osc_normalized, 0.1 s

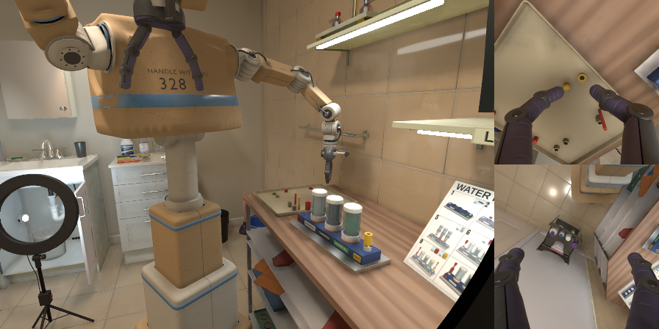R 293 -186 1331, 0 0 -100, 0 100 0, 126, tips 0 -74 146, 0 74 147. L 180 655 944, 0 0 -100, 34 -94 0, 32, tips 0 24 146, 0 -24 147. Base. Camera 765 -442 1286, -70 68 -22, 70 71 -2

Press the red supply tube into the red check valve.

[0.000, 0.000, 0.000, 0.000, 0.000, 0.000, -1.00, 0.000, 0.000, 0.000, 0.000, 0.000, 0.000, -0.010, -0.013, 0.000, -0.003, 0.002, 0.028, 0.58, 0.000, -0.031, 0.000, 0.000, 0.031, 0.000, 0.000, 0.000, 0.000]
